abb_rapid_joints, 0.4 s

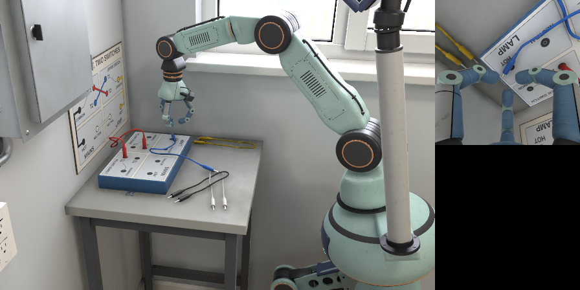R joints 18 25 73 5 70 -41, 534 -168 896, 0 1 -100, 93 36 0, 26, tips 0 -22 133, 18 11 133, -18 11 132. Torso joints 108. Base. Camera 167 1156 1465, 15 -89 -43, -99 -17 1
MoveAbsJ [18.5,25.0,73.3,4.8,70.4,-40.8], vmax, fine, tool0;
g_MoveTo 26.3;
Set_thumb [0.0,-21.6,132.7];
Set_index [18.0,10.6,132.6];
Set_middle [-18.0,10.6,132.4];
Set_torso [108.4];
Set_base [0.0,0.0,0.0];

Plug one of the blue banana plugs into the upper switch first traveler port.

MoveAbsJ [18.5,25.1,73.5,4.7,70.0,-41.7], vmax, fine, tool0;
g_MoveTo 26.9;
Set_thumb [0.0,-21.4,132.7];
Set_index [18.2,10.8,132.8];
Set_middle [-18.2,10.8,132.6];
